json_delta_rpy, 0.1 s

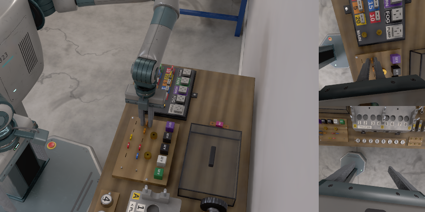R 382 -366 316, 0 0 -100, 0 -100 0, 128. L 502 89 15, 0 0 -100, 99 11 0, 17. Camera 798 -664 1085, -20 60 -77, 95 32 0

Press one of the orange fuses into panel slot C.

{"right": {"position": {"x": 0.0, "y": 0.1, "z": 0.0}}, "left": {"position": {"x": 0.1, "y": 0.5, "z": 0.1}, "grip": 0.00}}
